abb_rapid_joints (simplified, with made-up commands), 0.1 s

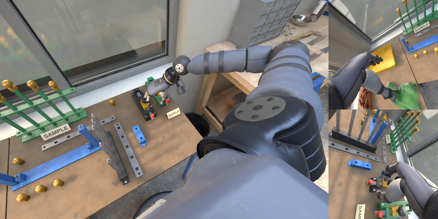R joints 46 78 -68 109 -85 39 146, 449 -317 157, 1 0 -100, 60 80 0, 36, tips 15 21 124, 24 72 125, 6 72 125, -10 40 66, -22 39 59. L joints -14 56 49 123 69 -96 6, 379 479 345, 0 0 -100, -100 0 0, 96, tips 15 12 123, 21 -106 124, 4 -106 125, -13 -107 122, -28 -104 102. Torso joints 806. Base. Head -42 54. Camera 103 -49 708, 43 -39 -81, -68 -74 0
T_ROB_R: MoveAbsJ [45.7,78.2,-68.5,108.7,-85.0,38.7,145.8], v10, fine, tool0;
T_ROB_R: g_MoveTo 35.8;
T_ROB_R: Set_thumb [14.8,21.2,124.3];
T_ROB_R: Set_index [24.1,72.1,125.4];
T_ROB_R: Set_middle [5.8,71.9,124.9];
T_ROB_R: Set_ring [-9.9,40.5,66.3];
T_ROB_R: Set_little [-21.5,39.2,59.4];
T_ROB_L: MoveAbsJ [-13.8,55.8,48.8,123.2,68.8,-95.5,5.8], v10, fine, tool0;
T_ROB_L: g_MoveTo 96.0;
T_ROB_L: Set_thumb [15.0,12.0,123.1];
T_ROB_L: Set_index [21.1,-105.7,124.2];
T_ROB_L: Set_middle [4.0,-106.2,125.3];
T_ROB_L: Set_ring [-12.6,-106.9,121.5];
T_ROB_L: Set_little [-28.2,-104.4,102.2];
Set_torso [806.3];
Set_base [0.0,0.0,0.0];
Set_head [-42.5,54.2];

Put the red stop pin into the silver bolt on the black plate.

T_ROB_R: MoveAbsJ [46.0,78.9,-68.1,108.9,-84.0,39.3,145.2], v80, fine, tool0;
T_ROB_R: g_MoveTo 35.9;
T_ROB_R: Set_thumb [14.7,20.7,124.3];
T_ROB_R: Set_index [24.1,72.6,125.4];
T_ROB_R: Set_middle [5.8,72.4,124.9];
T_ROB_R: Set_ring [-9.9,40.7,65.6];
T_ROB_R: Set_little [-21.6,39.4,59.3];
Set_base [-0.2,0.0,0.0];
